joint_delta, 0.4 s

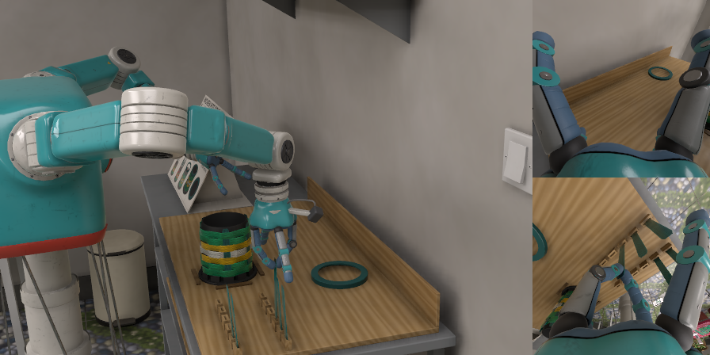R joints 88 89 -99 115 -83 68 46, 397 -403 968, 1 0 -100, -100 10 -1, 0, tips 0 -5 123, 92 0 112, 0 5 123, -91 0 113. L joints 83 65 -113 118 -58 -40 -80, 511 141 1012, 70 -70 -14, -43 -57 70, 126, tips 0 94 109, 92 0 111, 0 -94 110, -95 0 109. Torso joints 474. Base. Camera -1 -1533 1492, 31 91 -29, 94 -34 -4

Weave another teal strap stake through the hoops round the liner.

R592485520576546563552500t500506497i491500506m500492495r505500504 L501501500501500501500500t500499500i502500499m500500500r501500500 B500500500
